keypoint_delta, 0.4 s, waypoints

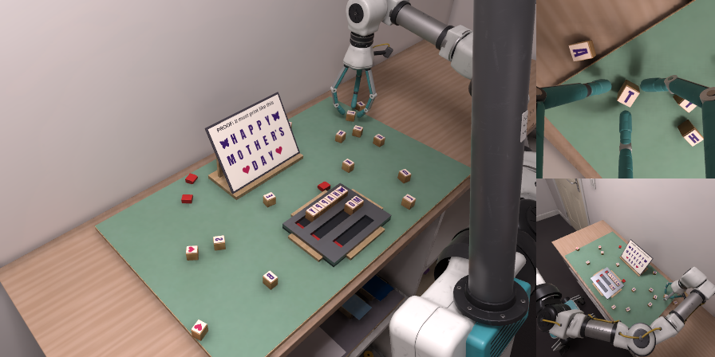R 239 737 1134, 0 100 0, -30 0 -95, 39, tips 0 -26 199, 23 13 199, -22 13 199. Base. Camera 780, 0 66 75, 100 0 0

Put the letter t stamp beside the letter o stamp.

R500510499501499506498499497t500500500i500500500m500500500 B500500500
